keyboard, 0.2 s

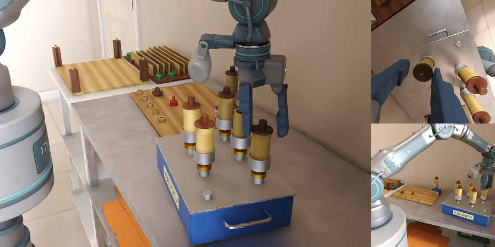R 127 361 739, 4 100 0, -95 4 32, 52. Base. Camera 572, 0 43 90, 100 1 0

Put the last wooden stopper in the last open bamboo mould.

> a1 r15 w1
